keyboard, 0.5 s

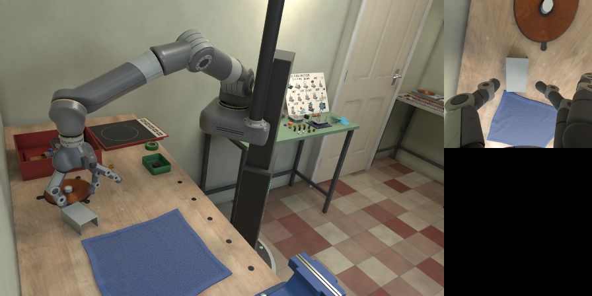R -364 628 818, 0 100 0, 61 0 79, 73, tips 0 -49 176, 30 122 159, 0 47 178, -30 124 157. Base. Camera 1615, 5 46 89, 99 -12 0

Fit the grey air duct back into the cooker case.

> d4 f28 s5 x1
